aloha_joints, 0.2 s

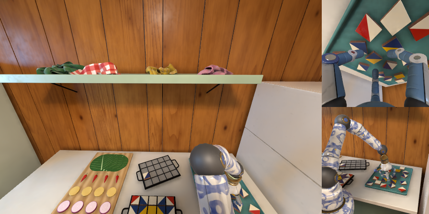R joints -14 41 -49 111 46 34 -79, 493 -223 60, 16 -18 -97, 95 31 10, 59, tips 0 -38 140, 32 19 140, -32 19 140. Torso joints 503. Base. Camera 33 154 768, 94 3 -35, 4 -100 0
[-0.239, 0.711, -0.854, 1.945, 0.808, 0.586, -1.383, 0.42, 0.000, -0.038, 0.140, 0.032, 0.019, 0.140, -0.032, 0.019, 0.140, 0.503, 0.000, 0.000, 0.000]

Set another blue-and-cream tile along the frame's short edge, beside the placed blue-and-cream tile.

[-0.124, 0.721, -0.808, 1.928, 0.831, 0.565, -1.496, 0.42, 0.000, -0.038, 0.140, 0.033, 0.019, 0.140, -0.032, 0.019, 0.139, 0.503, 0.000, 0.000, 0.000]
